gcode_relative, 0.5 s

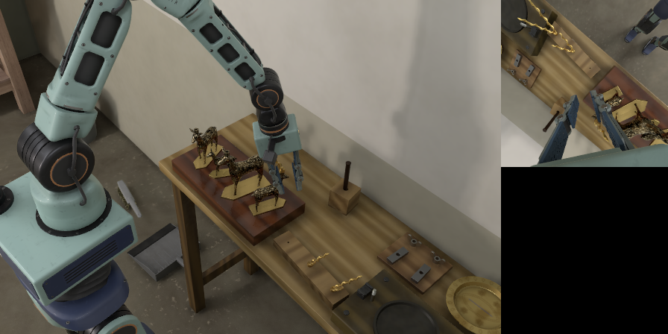R 460 -207 187, 17 -14 -98, -73 65 -22, 30. Base. Camera -243 -759 1081, 52 50 -69, 69 -72 0

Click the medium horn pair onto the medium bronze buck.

G91 G1 X-41.6 Y-101.6 Z-29.4 A14.9 B15.4 C-30.6 S30.1
